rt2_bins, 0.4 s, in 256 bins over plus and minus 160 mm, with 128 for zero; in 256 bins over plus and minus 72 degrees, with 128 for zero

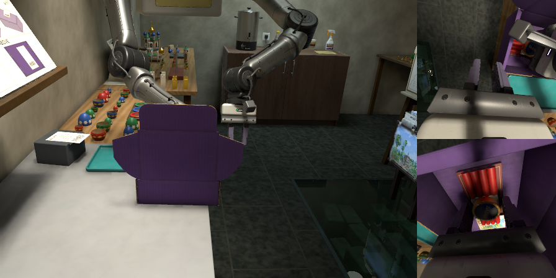R 568 -116 859, 0 0 -100, 95 -32 0, 59. L 561 33 959, 33 -11 -94, -32 -95 0, 26. Base. Camera 1389 -351 1340, -87 31 -38, 32 95 4

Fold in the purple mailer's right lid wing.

0 125 125 166 128 127 128 203 128 128 128 128 128 128 184 128 128 128
